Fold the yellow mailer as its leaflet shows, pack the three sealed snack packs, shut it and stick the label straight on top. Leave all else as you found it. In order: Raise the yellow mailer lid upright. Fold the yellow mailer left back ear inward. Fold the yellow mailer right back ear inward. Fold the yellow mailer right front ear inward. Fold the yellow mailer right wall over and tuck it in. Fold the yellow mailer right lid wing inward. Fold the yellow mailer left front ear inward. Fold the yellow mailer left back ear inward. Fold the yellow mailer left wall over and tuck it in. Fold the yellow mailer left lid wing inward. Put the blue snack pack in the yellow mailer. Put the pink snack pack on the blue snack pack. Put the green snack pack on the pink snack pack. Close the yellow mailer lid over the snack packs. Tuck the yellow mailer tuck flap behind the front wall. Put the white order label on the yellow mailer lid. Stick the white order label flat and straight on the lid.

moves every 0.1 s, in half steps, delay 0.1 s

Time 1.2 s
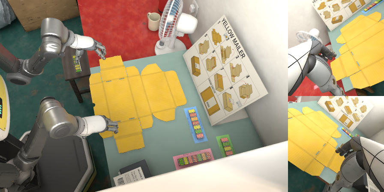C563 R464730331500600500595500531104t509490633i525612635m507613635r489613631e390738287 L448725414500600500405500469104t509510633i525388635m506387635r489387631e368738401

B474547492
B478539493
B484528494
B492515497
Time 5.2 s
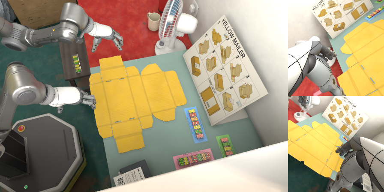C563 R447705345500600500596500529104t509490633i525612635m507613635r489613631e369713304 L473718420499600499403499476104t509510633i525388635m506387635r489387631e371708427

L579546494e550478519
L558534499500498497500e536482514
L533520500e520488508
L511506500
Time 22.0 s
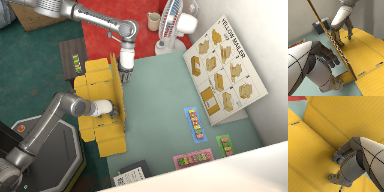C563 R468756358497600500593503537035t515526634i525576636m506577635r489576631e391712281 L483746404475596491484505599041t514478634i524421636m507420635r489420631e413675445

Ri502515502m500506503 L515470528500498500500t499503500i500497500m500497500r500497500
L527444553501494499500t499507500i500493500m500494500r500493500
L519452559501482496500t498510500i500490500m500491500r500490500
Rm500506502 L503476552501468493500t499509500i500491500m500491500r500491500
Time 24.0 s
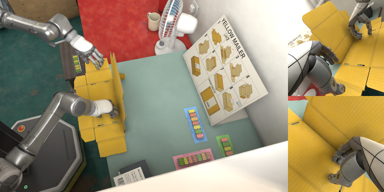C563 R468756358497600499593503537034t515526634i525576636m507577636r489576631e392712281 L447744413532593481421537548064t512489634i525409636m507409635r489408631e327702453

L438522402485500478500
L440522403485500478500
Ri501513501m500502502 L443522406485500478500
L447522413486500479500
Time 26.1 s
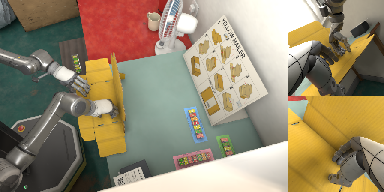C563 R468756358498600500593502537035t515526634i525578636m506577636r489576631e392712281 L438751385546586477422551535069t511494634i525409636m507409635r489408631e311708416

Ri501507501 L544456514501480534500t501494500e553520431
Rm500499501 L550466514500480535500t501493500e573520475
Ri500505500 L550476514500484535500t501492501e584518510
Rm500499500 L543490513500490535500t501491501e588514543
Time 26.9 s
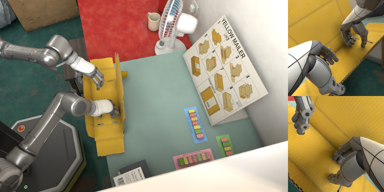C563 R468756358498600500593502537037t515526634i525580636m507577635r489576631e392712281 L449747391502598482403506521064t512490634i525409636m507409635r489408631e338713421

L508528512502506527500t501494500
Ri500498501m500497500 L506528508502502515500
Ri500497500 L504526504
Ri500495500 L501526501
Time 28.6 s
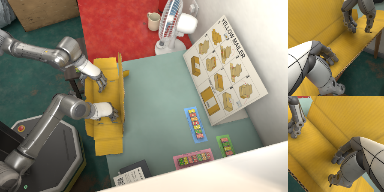C563 R468754351495600498593505537033t514524634i525569634m507578635r489578631e391712278 L450755393489598483403494524063t512490634i525409636m507411634r489411631e347713425

R524494389500500500500e494476412 Lr499492501
R533496408507502495500e494476424 Lm499491503
R546500433515504492500e494480442 Lr499491501
R556504460525506488500 Lm499490503
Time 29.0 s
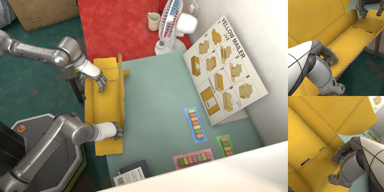C563 R475752330497600502593502536037t514524634i525577635m507578635r489578631e390707260 L450755393490598484403494524063t512490634i525409636m507411635r489410631e347712425

R560506482531508485500 Lt501496500r499491501
R547508511526508486500 Lm499489503r499491501
R525506534518506489500 Lr499491500
R489498533503502494500 Lm499489503
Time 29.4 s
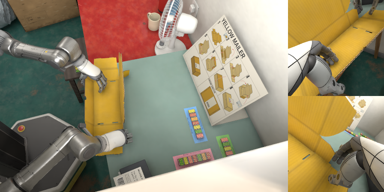C563 R486753329507597521594487531038t514524634i525577635m507578635r489578631e389706257 L450755393490598484403494524063t512489634i525409636m507410635r489409632e347712425

R456492524486500501500 Lr499490500
R440488526475500504500 Lm499488503
R438488535470500503500 Lr500494501
R442492550480498495500 Lt500497500
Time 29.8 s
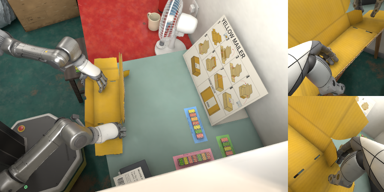C563 R477751334507599511594490531038t514524634i525579635m507578635r489578631e384709263 L450755393490598483403494524063t512489634i525409636m507410635r488405631e347712425

R453498560492498488500e459512544 Lt500498500m498487503r500496501
R474504569501500484500e466512548 Lm498487503
R496508572504500484500i501499500e492508541 Lm498487503r500497500
R514508559504500487500e518504522 Lm498487503
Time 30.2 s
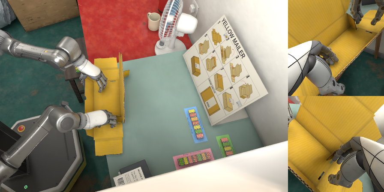C563 R469751347516598506593483532038t514524634i524577635m507578635r489578631e376712273 L450755393490598483403494524063t512489634i525409636m507410635r488405632e347712425

R520508537504500490500e522502512 Lr500498500
R518508519 Lm498486503r500499500
R510504507i500501500 Lt500498500
R492498476499498507500 Lr500501500
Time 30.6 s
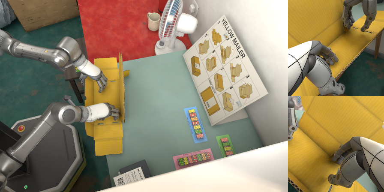C563 R472752354522597507592476531037t514524634i525577635m507578635r489578631e379713277 L450755393490598483403494524063t512489634i525409636m506410635r488405632e347712425

R478492447496498513500 Lm498485503
R489492427495500517500
R508494418494500519500 Lm498484503r500502500
R518498405 Lm499484502
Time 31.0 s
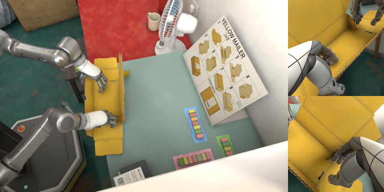C563 R469751342513599505593486532038t514524634i525578635m507578635r489578631e379711269 L450755393490598483403494524063t512489634i525409636m506410635r488406631e347712425

R516500400499502504500 Lm499483502r500503500
R502502428501516501500e472486463
R487500461503530500500
R480502484503536497500 Lm499482503r500503500
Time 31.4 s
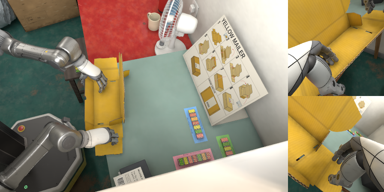C563 R470750324510599505597489522038t514524634i525578635m507578635r489578631e375707258 L450755393490598483403494524064t512490634i525409636m506411635r489406631e347712425

R477502492503538497500 Lm499481503r500504500
R476502494504540498500
R474504492504540498500e444510560
R474504495503538497500e462506538 Lm499481502
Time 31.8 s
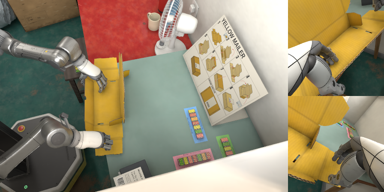C563 R465751322513599505599487493038t514524634i525578635m507578635r489578631e362710270 L450755393490598483403494524064t512490634i525409636m506410635r489410631e347712425

R474504498503538497500e481502515 Lm499480502r500499500
R477502501506538497500e497500506
R480502504504538498500e506502505
R483504512506538500500e516506515
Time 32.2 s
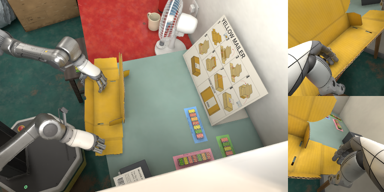C563 R460751321517599504594485469038t514524634i525578635m507578635r489578631e359710272 L450755393490598483403494524064t512489634i525409636m506409635r489409631e347712425

R490502523506538503500e528510523
R504500528506538503500e548512531 Lm499481503
R521500530506538505500e565514536 Lr500499501
R535500530507536510500e582512541
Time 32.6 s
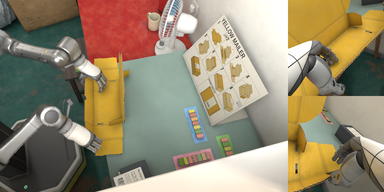C563 R458751326518598504581488442038t514524634i525578635m507578635r489578631e365712276 L450755393490598483403494524064t512489634i525409636m506409635r489409631e347712425

R544500529508534515500e577510555
R539500534509534517500e558508576 Lr500498500
R528500540509532517500
R517502549506522520500
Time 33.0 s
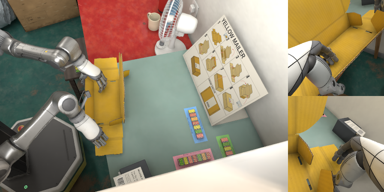C563 R465751333508599507562501421038t514524634i525578635m507578635r489578631e381714293 L450755393490598483403494524063t512489634i525409636m507410635r489409631e347712425

R506504558505510521500 Lr500497500
R488506557505502524500e526494549
R475506548505500521500e523496522
R474506531505500515500t500499500e514498508 Lt500499501
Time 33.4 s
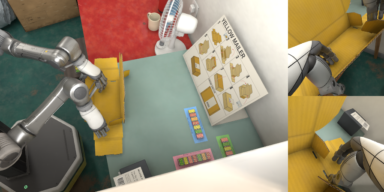C563 R463752344494599510557512419037t514525634i525578635m507578635r489578631e386713303 L450755393490598483403494524063t512489634i525409636m507409635r489408631e347712425

R482504516502500510500t500498501
R489502509500498506500t499497501
R496502502t499496501e508500488 Lt500499500m499489503r499500500
R518498484500500494500t499496500e524500465 Lt500493499i500503499m500499501r500505500
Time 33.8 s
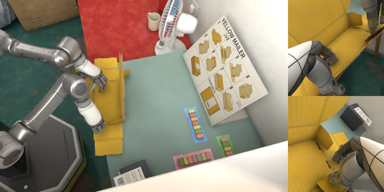C563 R459752347488599511557516419036t514526634i525578635m507578635r489578631e387713304 L450755393490598483403494524065t512491635i525409636m507409635r489408631e347712425

R538494465497500483500t499496500e525500455 Lt501486498i500507499m500503500r500506500
R535494451495500479500e507502449 Lt501479498i500510499m500506500
R520494443495500479500t500499500 Lt500487499i500505500m499503501
R509496443497500483500t500501500 Lt500492500i500504500m499505501r499505501
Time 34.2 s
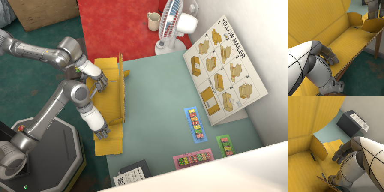C563 R466751339500600509558507419040t514522634i525578635m507578635r489578631e391713296 L451756393490598483403494524049t514480633i525417635m507412634r489411630e347712425

R504498452498500490500t500502500 Lt499500500i500499500m499503501r499507501
R502498472498500496500 Lt499503500i500498500
R501500490 Lt499504500i500497500m499502501
Li500497500
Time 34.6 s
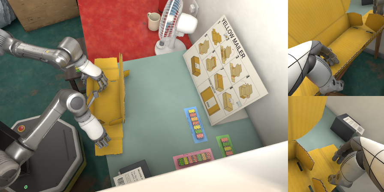C563 R468751331506600508558503419038t514523634i525578635m507578635r489578631e388713287 L451755393490598483403494524050t513481633i525417635m507414634r489412631e348712425

Lt499502501
Lm500500501
R506498500501500499500 Lt500501500i500499500
R545500498503508491500
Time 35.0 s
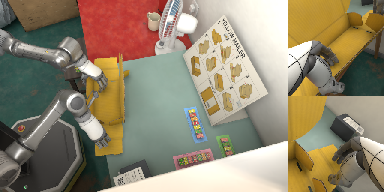C563 R468751331506600508558502419038t514524634i525578635m507578635r489578631e388713287 L451755393490598484403494524055t513486634i525415635m507414634r489412631e348712425

R583500498505518483500e552494518 Li500499501
R587500507505518483500e556492525
R567500516505514486500e545492528 Lt500500501
R527498533503508491500
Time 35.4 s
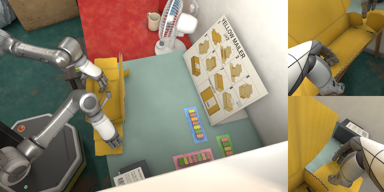C563 R484751332517598510550500413038t514524634i525578635m507578635r489578631e396712291 L452756393490598484403494524057t513487633i525413636m507414634r489413631e348712425

R492496547503504494500
R478496553502508489500 Lt500498500
R481498556506516481500
R492502555509520476500
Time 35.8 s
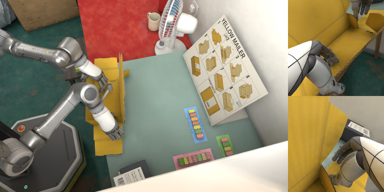C563 R483751341525596510544498410038t514524634i525578635m507578635r489578631e397712298 L451755393490598484403494524058t512488634i525413636m507414634r489412631e347712425

R503504552510522474500e496498540
R509504538509516478500
R509502519507510487500
R507502507504506493500
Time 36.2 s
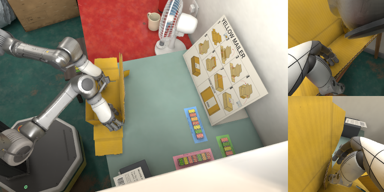C563 R484751351542590513531499405037t514524634i525578635m507578635r489578631e395712306 L451755393490598484403494524058t512488634i525413636m507414634r489412631e348712425

R504500501501502499500t500499500
R492496485496492510500
R483494465491482522500
R488496448488478527500
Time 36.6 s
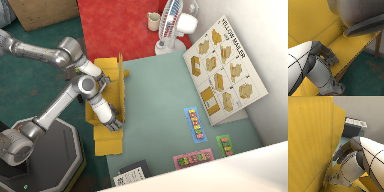C563 R484751349539591512533499406038t514523634i525578635m507578635r489578631e395712307 L451755393490598484403494524058t512488634i525413636m507414634r489412631e348712425

R502498442490478526500
R509500437492484520500e515500448
R510498439495490512500
R506498462
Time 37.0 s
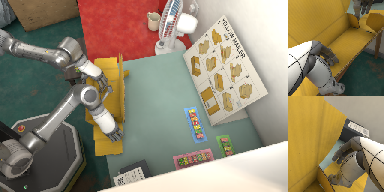C563 R484751335521597510547499412038t514523634i525578635m507578635r489578631e397712294 L451756393490598484403494524058t512488634i525413636m507414634r489412631e347712425

R501500487
hold
hold
hold
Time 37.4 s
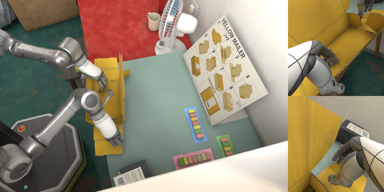C563 R484751333520597510547499412038t514523634i525578635m507578635r489578631e397712293 L451756393490598484403494524058t512488634i525413636m507414634r489412631e347712425

hold
R463490487503516497500t499497500i500504500m500503500r500504500
R427480473503532494500t499494500i500506500m500506500r500506500
R411476469503538491500t499495500e428508507
R413480471503538491500e428504507
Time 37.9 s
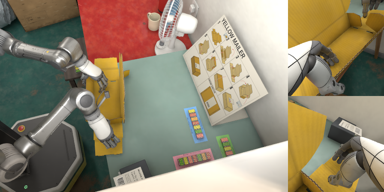C563 R477749330523597509537500407044t514521634i525581635m507581635r489582631e390713294 L452756393490598484403494524058t512488634i525413636m507414634r489413631e347712425

R417488472502536489500e425502507
R421498476502530486500e422500502
R433514484503518476500e420498480
R445532492503508467500e424492462
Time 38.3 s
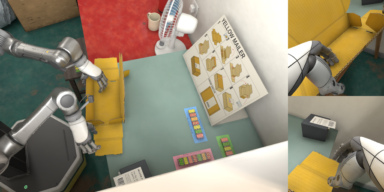C563 R460746324534594504513500401049t513518634i525584635m507584635r489584631e374714294 L451755393490598484403494524058t512488634i525413636m507414634r489412631e348712425

R453542495503502462500e432490453
R459550494503500462500e443488455
R473572500504500466500e469492466
R494590503503500470500e499498483
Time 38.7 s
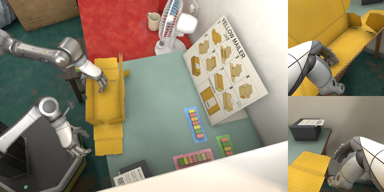C563 R451754322557582505509500400049t513518634i525584635m507584635r489584631e359712285 L451755393490598484403494524058t512488634i525413636m507414634r489412631e348712425

R528578502502500480500e531506502
R554552504501500490500e550508511
R555524505501500496500
R538502503
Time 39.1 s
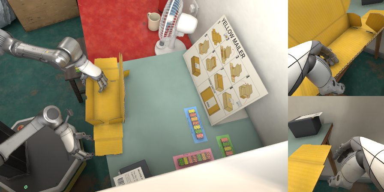C563 R456769323570571506509499400049t513518634i525584635m507584635r489584631e364713285 L451755393490598484403494524058t512488634i525413636m507413634r489412631e348712425

R518476495501498501500
R505456488504496501500
R502446483504494501500
R504440481507492501500
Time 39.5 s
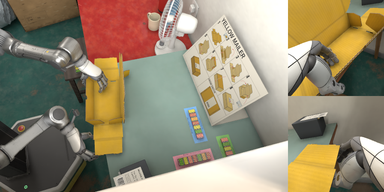C563 R461766322570571508511501401050t513518634i525584635m507584635r489584631e366713283 L451756393490598484403494524058t512488634i525413636m507414634r489412631e348712425

R505432483510492501500e489492459
R505428488510490504500e493494463
R504426504509490508500e498498485
R504428520508494512500e507502510
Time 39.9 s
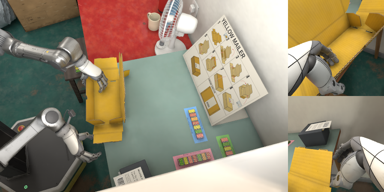C563 R462752319568572517517508402049t513518634i525584635m507584635r489584631e364711275 L451756393490598484403494524058t512488634i525413636m507414634r489412631e348712425

R507436534504496520500t500500499e523508537
R513446545501498525500e541514562
R525460550497500533500e565516582
R535472554494502538500t500498500e584510594
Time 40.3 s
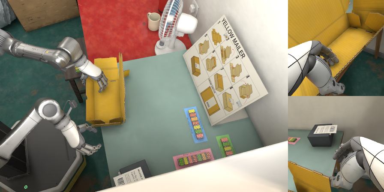C563 R463738325557579522520513403049t513519634i525584635m507584635r489584631e368713282 L451755393490598484403494524058t512488634i525413636m507413634r489412631e348712425

R540482554493502540500e593502597
R540486551491502536500e590494589
R530492550494502527500e568490577
R517498549498502517500e535488568
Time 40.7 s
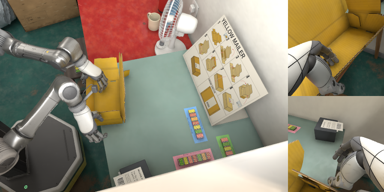C563 R470735335533593518515513402049t513518634i525584635m507584635r489584631e386713301 L452756393490598484403494524058t512488634i525413636m507414634r489412631e348712425

R507506548t500498501e519490547
R502516548e518494525
R500528544t499494501e519496506
R500538535t499492501e518498495
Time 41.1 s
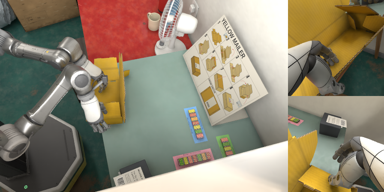C563 R472736345526595516513513402045t514523634i525584635m507584635r489584631e392711311 L451756393490598484403494524058t512488634i525413636m507413634r489412631e348712425

R499546524t498490501e516500485
R499550513t498491501e515502478
R496542504t499493501e508502483
R497542500t499493501
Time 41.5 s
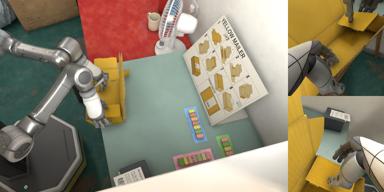C563 R472742351527595517513514402049t513519634i525584635m507584635r489584631e396711309 L451755393490598484403494524058t512488634i525413636m507413634r489412631e348712425

hold
R496540502492498503500
hold
hold
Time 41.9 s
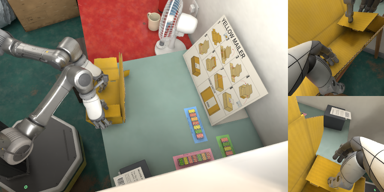C563 R472742351527594521513518402050t513518633i525584635m507584635r489584631e396711308 L451755393490598484403494524058t512487634i525413636m507413634r489412631e348712425

R497544503t500500501i500497500m500496500r500496500
R499548501487500502500t500502501i500495500m500495500r500495500
R497554500t500503501m500495500r500495500
R499558499i500495500m500495500r500495500
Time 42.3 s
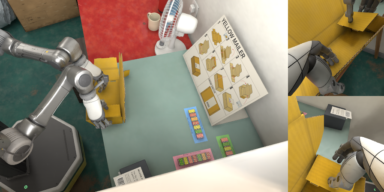C563 R472742351526594521513518403047t513518633i525581635m507581635r489581631e396711308 L451755393490598484403494524058t512487634i525413636m507412634r489412631e348712425

R504504501500500500500t500501501i500503500m500503500r500504500 L504502501500500500500t500502500i500496500m500497501r500498500
Rt500501502r500505500 Lr500496500
Lt500499500i500500499m500501501r500505500
R499504499 Lt500501500i500499500m499497501r500496500
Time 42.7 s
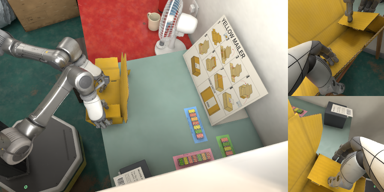C563 R473742351525593525513522403047t513518634i525581635m507581635r489582631e395712308 L452755393492598484403496524060t512488634i525411636m507412634r489412631e347713425

hold
L497504500
Rt500502500 Lt500501500i500499500m500497501
L499504501500500503500t500499500m500500501r500501500
